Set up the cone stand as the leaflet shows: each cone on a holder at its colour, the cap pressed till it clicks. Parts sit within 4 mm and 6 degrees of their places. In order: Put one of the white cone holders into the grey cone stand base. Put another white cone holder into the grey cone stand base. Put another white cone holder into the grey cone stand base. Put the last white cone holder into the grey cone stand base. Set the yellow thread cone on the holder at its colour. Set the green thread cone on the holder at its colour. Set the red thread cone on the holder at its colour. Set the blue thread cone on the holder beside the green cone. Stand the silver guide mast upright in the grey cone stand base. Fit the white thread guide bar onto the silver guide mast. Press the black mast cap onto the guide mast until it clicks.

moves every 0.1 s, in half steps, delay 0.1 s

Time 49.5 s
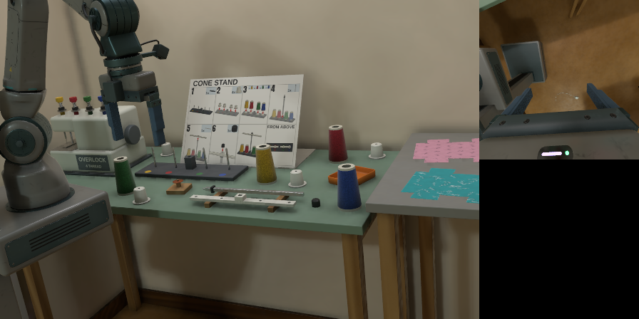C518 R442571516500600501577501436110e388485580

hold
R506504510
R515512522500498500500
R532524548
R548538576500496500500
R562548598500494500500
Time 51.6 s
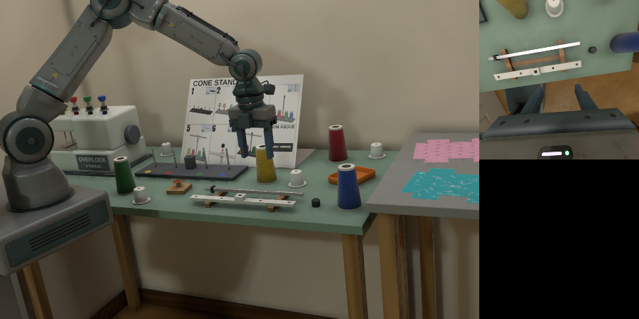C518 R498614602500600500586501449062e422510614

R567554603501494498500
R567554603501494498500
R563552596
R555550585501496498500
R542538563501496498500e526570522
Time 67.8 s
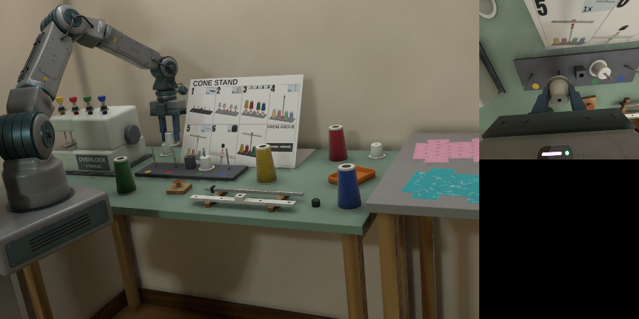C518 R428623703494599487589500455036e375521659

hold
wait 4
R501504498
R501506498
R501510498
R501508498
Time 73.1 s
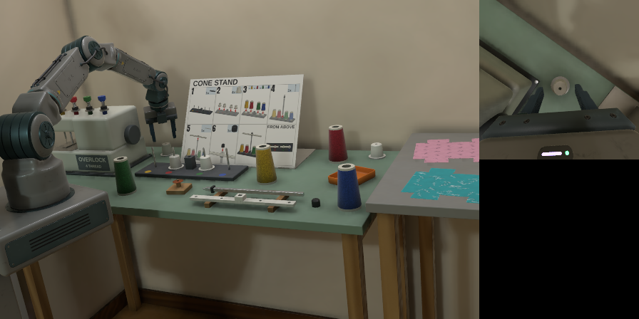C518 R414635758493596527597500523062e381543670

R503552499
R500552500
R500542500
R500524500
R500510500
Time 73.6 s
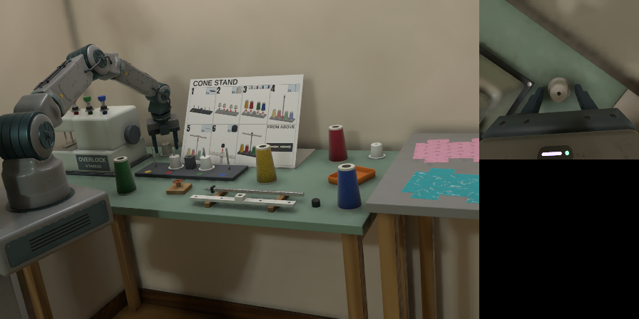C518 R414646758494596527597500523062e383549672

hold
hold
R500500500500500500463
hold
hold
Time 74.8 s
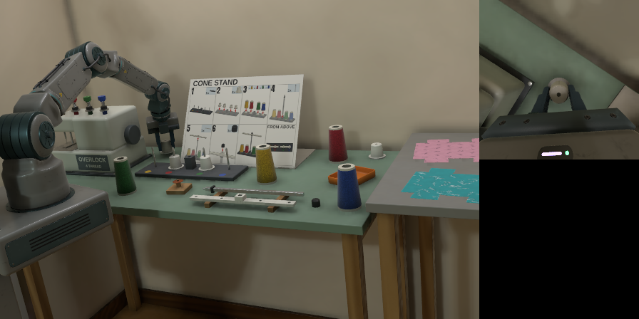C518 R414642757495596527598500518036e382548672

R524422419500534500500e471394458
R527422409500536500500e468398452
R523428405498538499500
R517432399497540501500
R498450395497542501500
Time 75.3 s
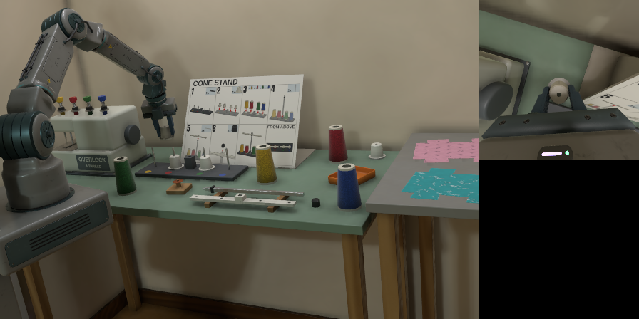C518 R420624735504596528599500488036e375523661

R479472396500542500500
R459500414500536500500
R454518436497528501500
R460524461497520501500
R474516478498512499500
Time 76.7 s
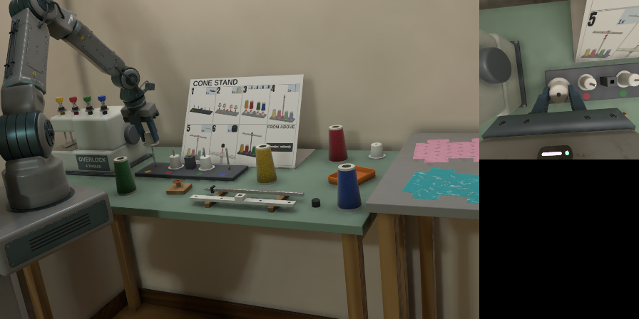C518 R410623712513596524589500455036e361507648

R500508500
R501510498
R503510499
R503508499
R500508500
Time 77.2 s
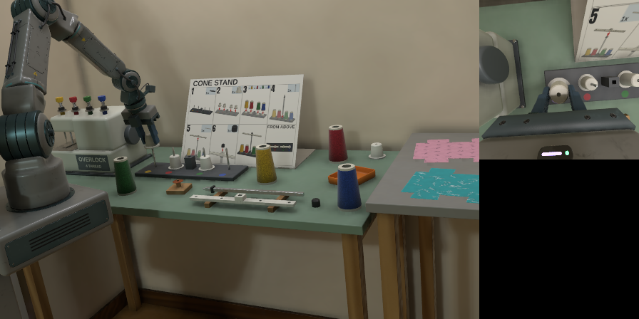C518 R410625712513596524589500455036e362508649

R498508499
hold
R500502500
hold
hold
R500514500
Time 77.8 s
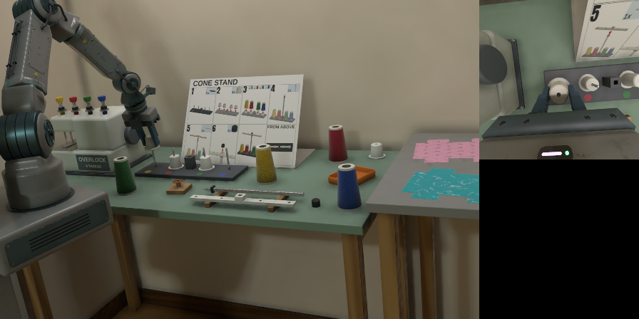C518 R410626712513596524589500455036e362508650

R500530500
R500546500e510524522
R501554498e516526525
R501554498e519526523
R501548498
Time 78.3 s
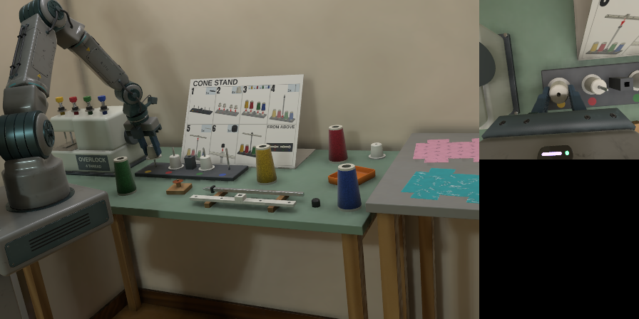C518 R410636712513596524589500455036e365512654

R500534500
R500524500500500500526
R500512500
hold
R500500500
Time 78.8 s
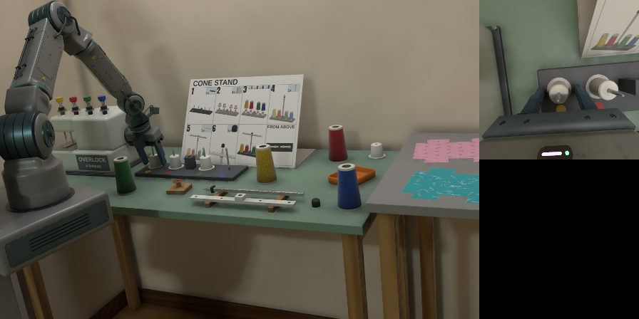C518 R410643712513596524589500455062e368517657

R500498500
R500484500
R500464500
R500430500
R500406500
R500400500
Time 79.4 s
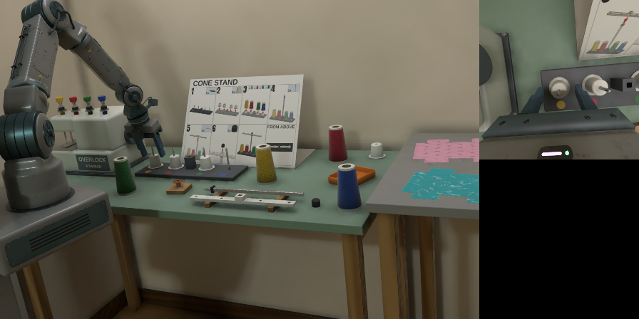C518 R410633712513596524589500455062e366513654

R500412500
R500436500
R500460500
R501482498
hold
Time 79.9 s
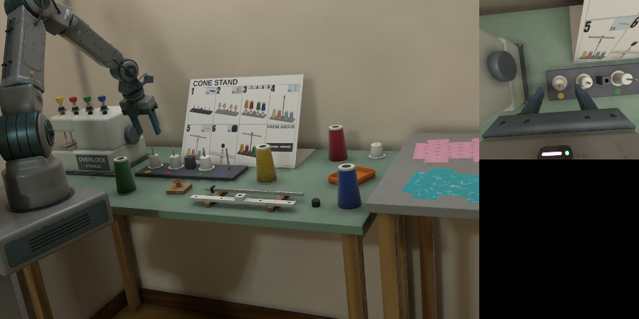C518 R410616712513596524589500455062e360504645

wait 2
B500500498
B500500493
B500500484
B500500474
R503500499 B500500466
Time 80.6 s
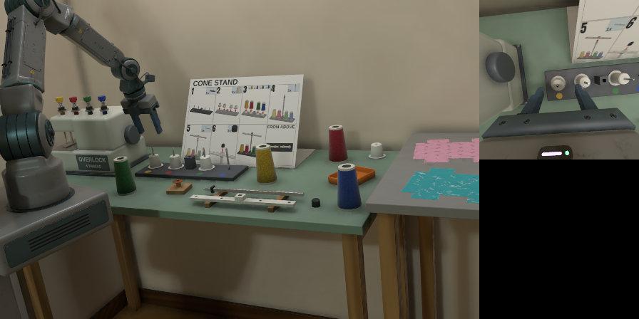C518 R412616711513596524589500454062e361504645

B500500458
B500500451
B500500444
R503500499 B500500438
R503500499500502500500 B500500431
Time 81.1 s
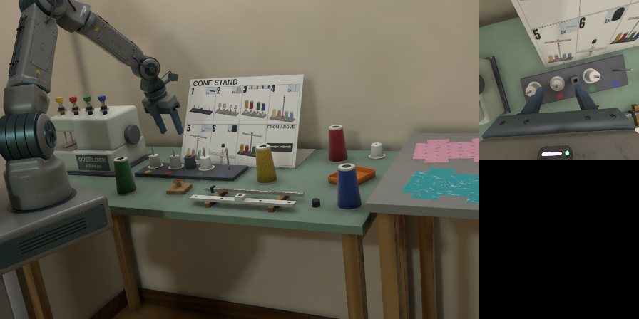C518 R433616700516596522581500441062e372504643

B500500426
B500500421
B500500417
B500500414
B500500411
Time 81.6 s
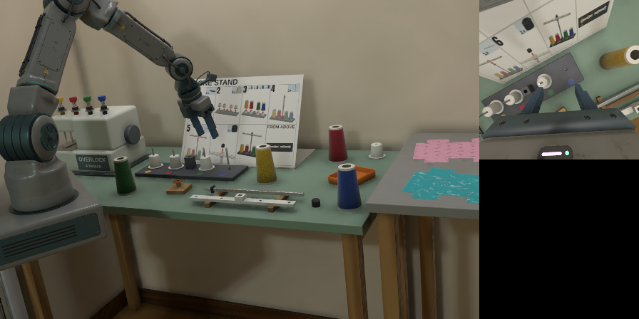C518 R464616675522596516562500421062e390504635

B500500410
R501498498 B500500409
B500500410
B500500411
B500500413
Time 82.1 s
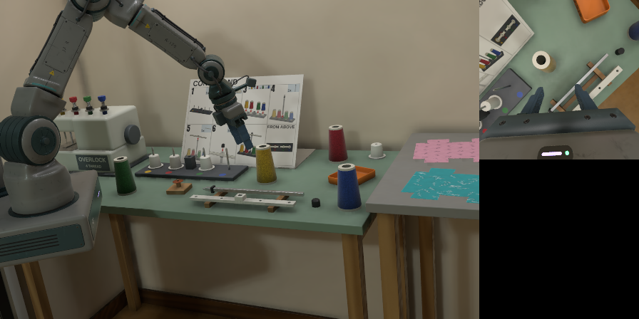C518 R490616635526596509535500406062e407504620

B500500415
B500500419
B500500424
R499500502 B500500429
Re499502506 B500500435
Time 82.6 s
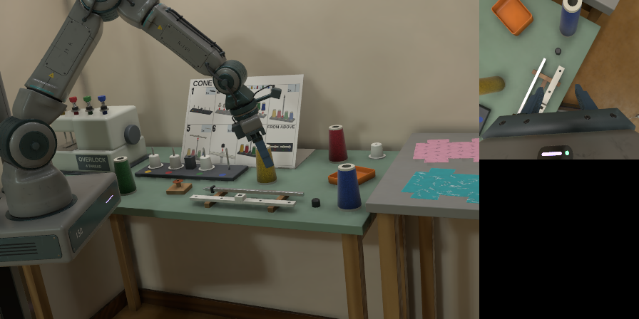C518 R503616593527596501506500400062e419504602

B500500442
B500500449
R499500502 B500500457
B500500464
B500500473
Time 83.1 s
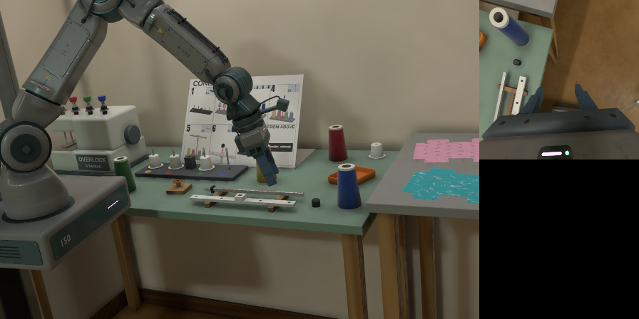C518 R504616563527596496486500401062e424504589

B500500481
R499500502 B500500490
R501500503500498500500 B503500497
B510500500
B521500501
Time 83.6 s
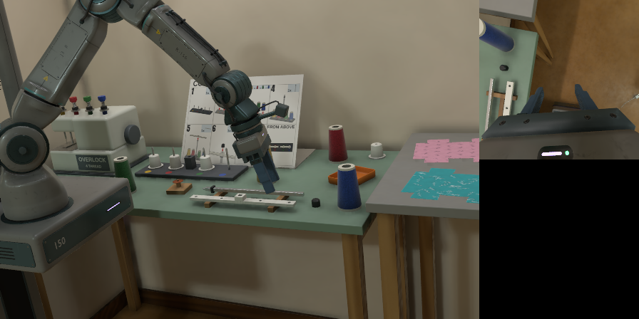C518 R503616554527596494481500402062e425504585

B533500500
B544500500
B554500500
B561500500
B566500500
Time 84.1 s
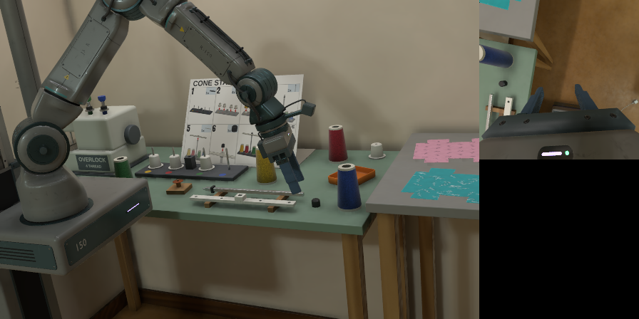C518 R519616547527596494481500402062e441504577

B570500500
B571500500
B571500500
B568500500
B564500500
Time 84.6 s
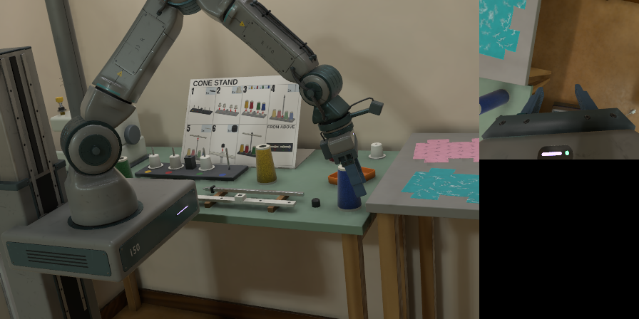C518 R551616532527596495481500402062e473504563

B557500500
B548500500
B538500500
R497498501 B527500500
B516500500
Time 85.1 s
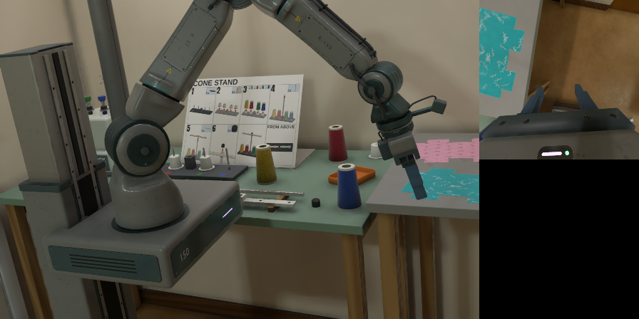C518 R576616521526596495481500402062e498504552

B506500502
B501500508
B500500518
B501500530
R501500503 B502500540
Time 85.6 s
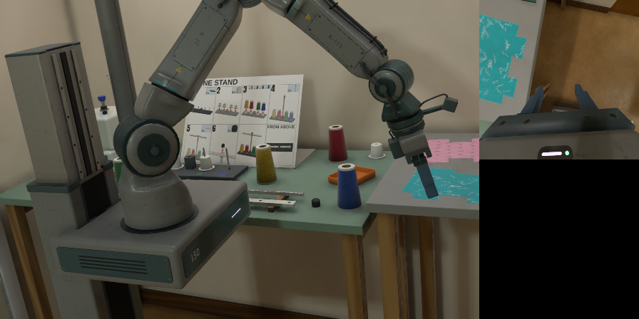C518 R580616522527596495483500401062e501504551

B503500549
B504500557
R500500500 B504500565
R499500502 B504500572
B505501578
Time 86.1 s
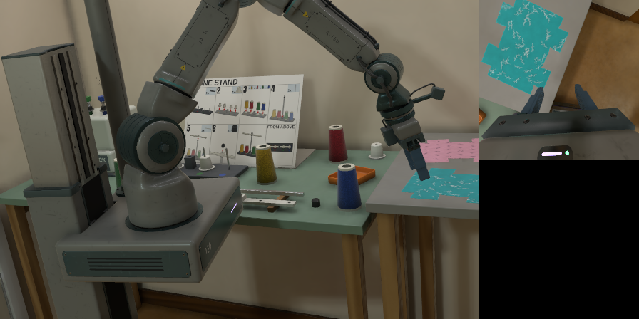C518 R582616549527596500500500400062e499504564

B505501582
B506501585
B505501587
B506501588
B505501587
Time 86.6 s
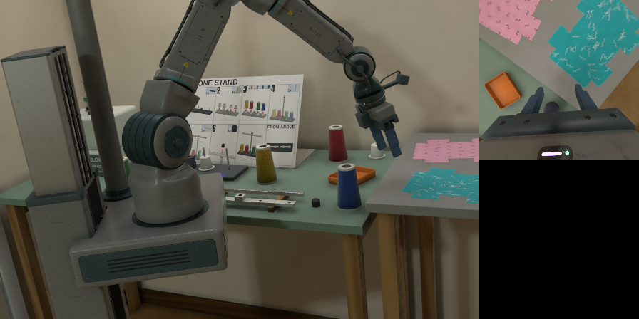C518 R575616591526596507529500404062e491504582

B505501585
R500500500 B505501582
B505501577
B504501571
B504501564
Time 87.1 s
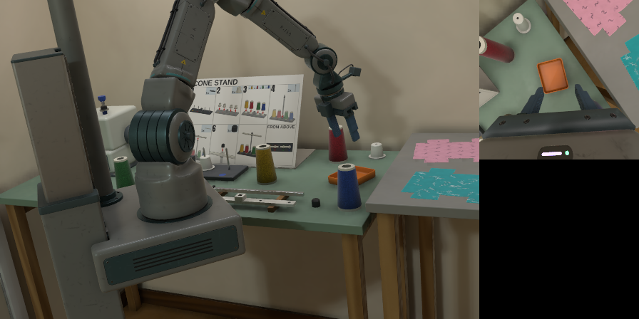C518 R555616631523596515555500417062e478504598

B503501557
R501500498 B503500549
B502500539
B502500529
R503500499 B501500518
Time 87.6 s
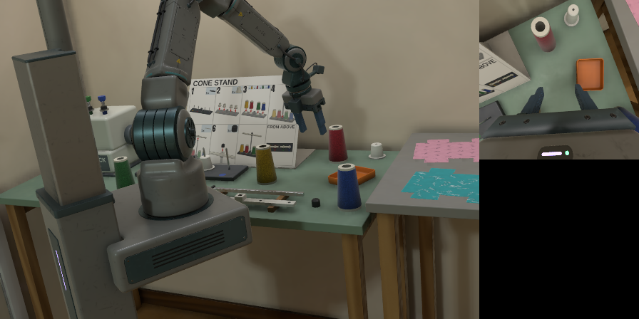C518 R536616653520596519570500429062e467504606

B500500508
R504500498
hold
hold
hold
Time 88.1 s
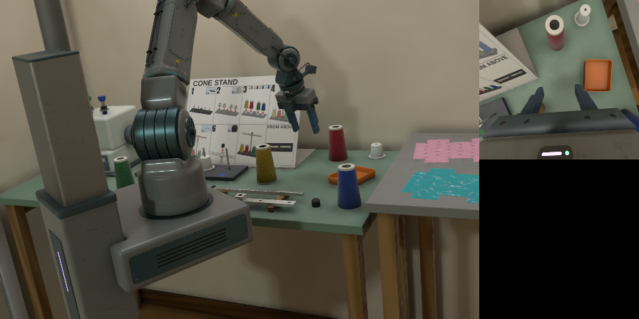C518 R533616656519596520573500431062e465504607

R515500506
R536500514500498500500
R567498527500496500500
R592496537500496500500
R609494544500494500500
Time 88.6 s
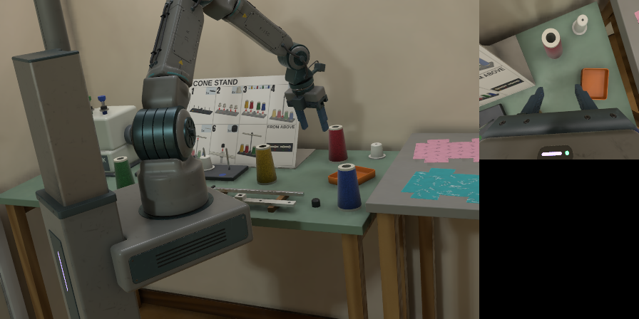C518 R542615660519596520574500432062e470507609

R614498547500494500500
R615508548502494501500e582580531
R614524547503494499500
R604548544501494498500
R592568537501494498500
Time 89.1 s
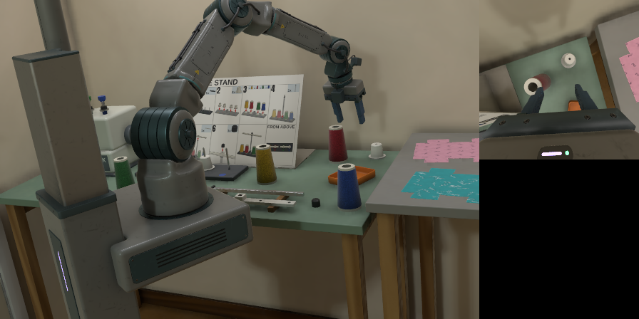C518 R571618671517596521577500436062e489525616

R573576530503494499500
R558570524503494499500
R538550517
R524532511
R510514506
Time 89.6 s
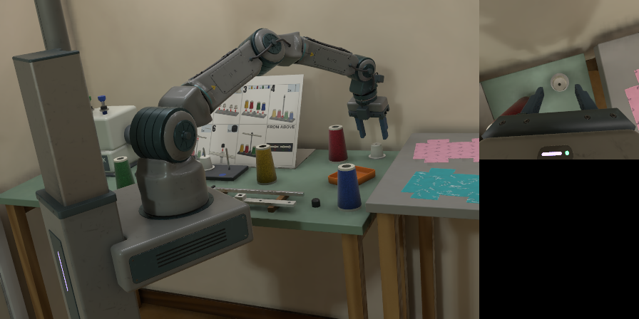C518 R587634677516596522580500440062e507550618

hold
hold
R500500500
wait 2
R501516503
R501532503
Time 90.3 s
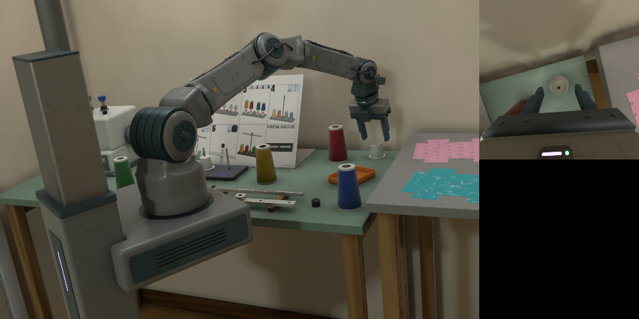C518 R587635678517596522580500440062e508553618

R501550503
R501550503
R499540502
R500524500
R500510500
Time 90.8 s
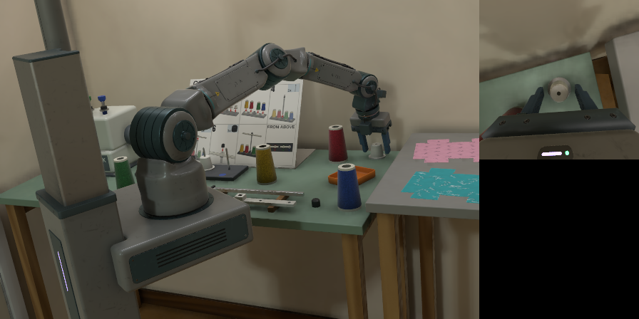C518 R588646679517596522580500439062e510560618

hold
hold
R500498500500500500464
hold
hold
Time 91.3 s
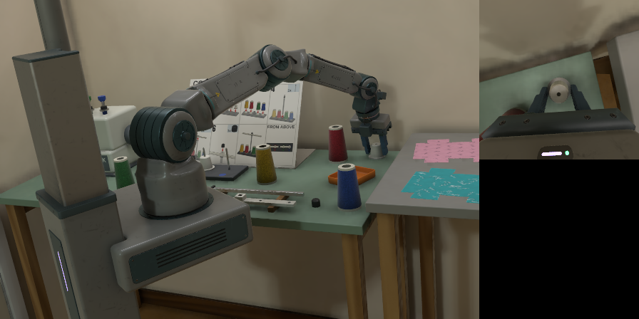C518 R588646679517596522580500439036e510561618

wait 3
R493484500500498500500
R484462500
R472426500500498500500
R462402499500496500500e458414506
R452386500
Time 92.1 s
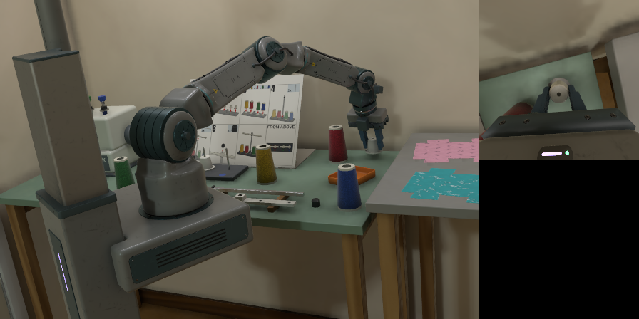C518 R585639679517596522580500440036e507553619

R437388501499496502500
R419402500499494502500
R401420501
R383444502498494499500
R374464502498494499500
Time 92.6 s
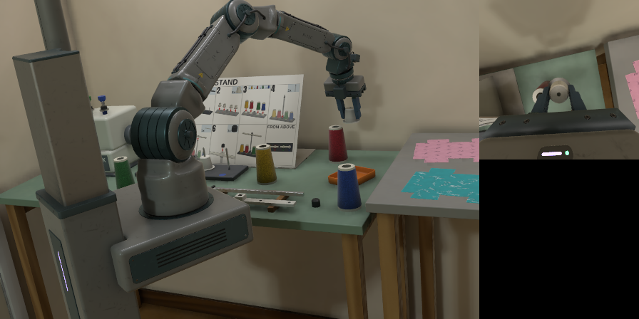C518 R567614679515596524583500444036e490528617

R371482500e409438489
R371492500499496502500e413448487
R370502501499494502500e418456485
R369506503
R368510500500496500500
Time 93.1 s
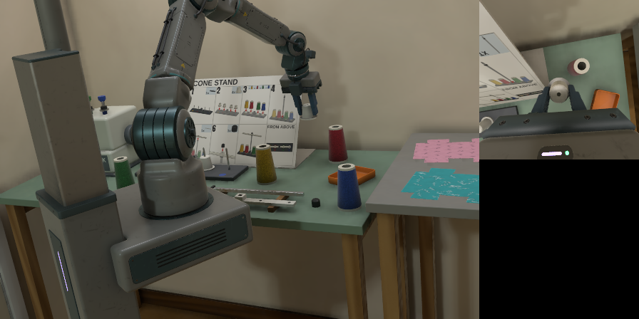C518 R535609679515596524585500448036e468512614

R368514500500494500500
R370520501
R371526504499496502500
R372532505499496502500
R378536504500494500500e434502499
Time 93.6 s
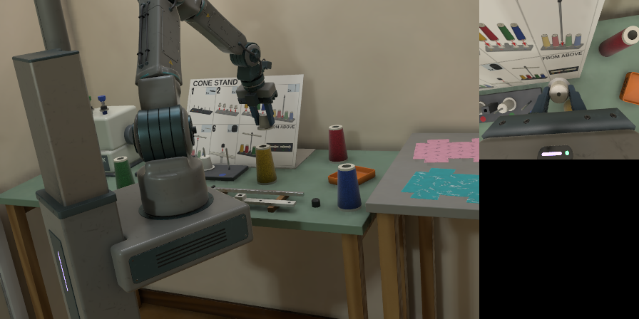C518 R502613680514596524587500451036e450505610

R390534503500494500500
R406530503
R435522502
R460514502500498500500
R481506501
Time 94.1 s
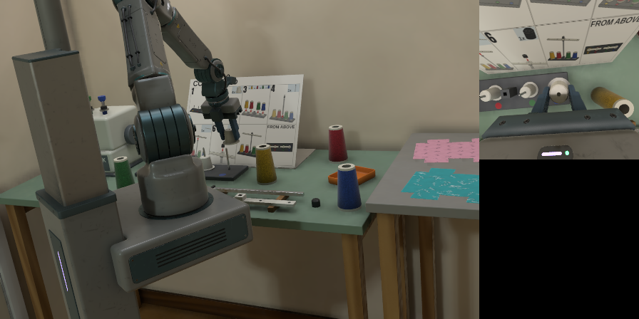C518 R476621681513596524589500454036e436506610

hold
hold
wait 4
R498500499
R497502498
R497506498
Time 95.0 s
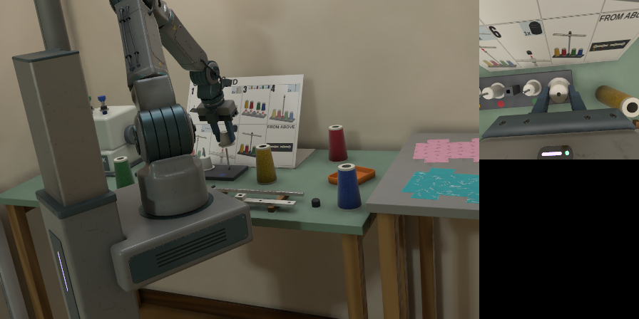C518 R473622681513596524589500455036e435507610

R497508498
R497510498
R497512498
R498512499
R500510500
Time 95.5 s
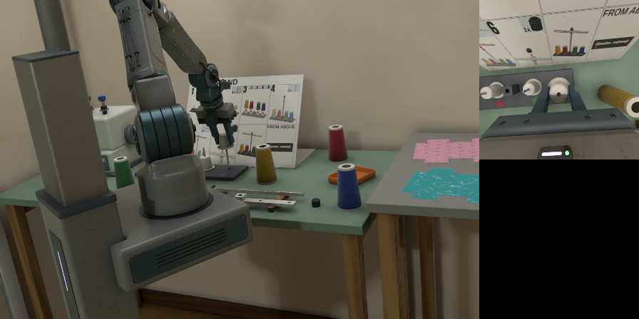C518 R472624681513596525589500455036e435507610

hold
hold
hold
R501514498
R501530498
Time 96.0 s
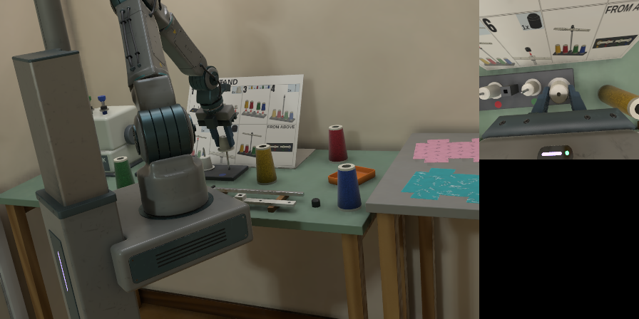C518 R472626681513596525589500455036e435508611

R501548498
R500554500
R500554500
R500546500
R500536500
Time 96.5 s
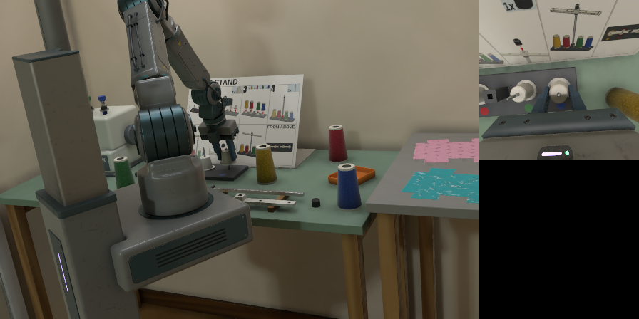C518 R472638681513596524589500455036e438513617

R501526498500500500526
R500512500
hold
R498500499
hold
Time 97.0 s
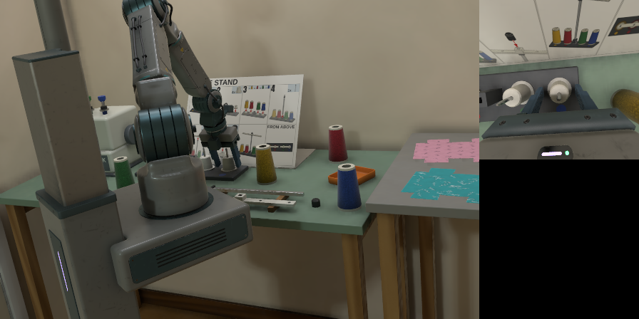C518 R472642681513596524589499455062e440516620

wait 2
R500482500
R503458499500500500512
R504422498e479462460
R510400490498500503500e481450450
R537406464490500506500e506450450
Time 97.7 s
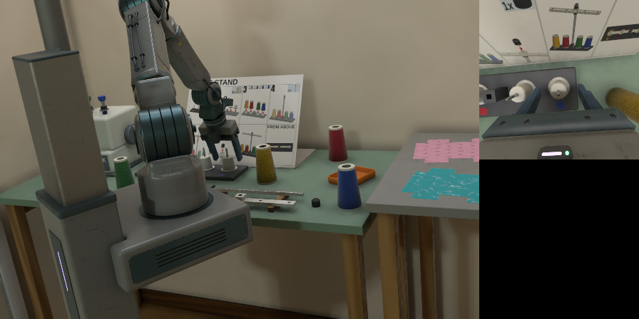C518 R473635680513596524589500455074e438512616

R570428434482500508500e537456459
R592446417478502510500e551466467
R593452415477502512500
R584476419477500512500
R573498429479500509500
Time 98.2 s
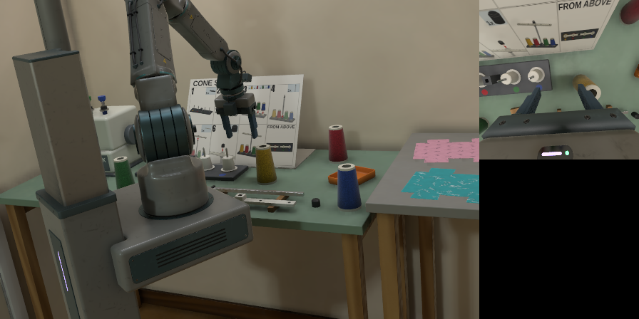C518 R489616665505599511589500454074e445501605

R552512449485500505500
R532510468491500504500
R515508486
hold
R500500500
